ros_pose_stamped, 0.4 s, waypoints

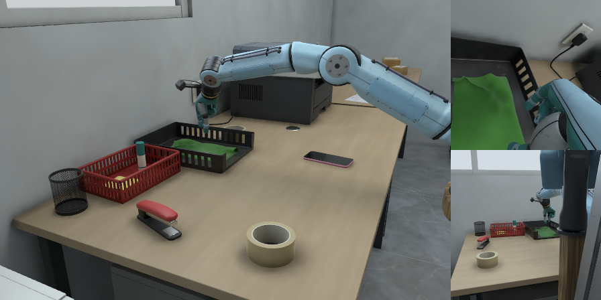R 1100 -115 93, 0 -1 -100, 70 -72 0, 35, tips 15 12 124, 15 81 125, 6 44 74, -10 40 66, -21 39 59. Camera 422 1000 483, 44 -83 -35, -89 -46 -2
pose: {position: {x: 1.0996, y: -0.1146, z: 0.0935}, orientation: {x: 0.926, y: 0.377, z: -0.003, w: 0.002}}
gripper: {position: 0.0349}
thumb: {thumb_x: 0.0152, thumb_y: 0.0124, thumb_z: 0.1242}
index: {index_x: 0.0155, index_y: 0.0810, index_z: 0.1251}
middle: {middle_x: 0.0061, middle_y: 0.0436, middle_z: 0.0744}
ring: {ring_x: -0.0096, ring_y: 0.0400, ring_z: 0.0658}
little: {little_x: -0.0213, little_y: 0.0391, little_z: 0.0594}

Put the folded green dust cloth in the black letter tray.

pose: {position: {x: 1.0490, y: -0.0919, z: 0.1126}, orientation: {x: 0.800, y: 0.600, z: -0.001, w: 0.001}}
gripper: {position: 0.0351}
thumb: {thumb_x: 0.0154, thumb_y: 0.0123, thumb_z: 0.1242}
index: {index_x: 0.0154, index_y: 0.0804, index_z: 0.1251}
middle: {middle_x: 0.0061, middle_y: 0.0437, middle_z: 0.0740}
little: {little_x: -0.0210, little_y: 0.0387, little_z: 0.0589}
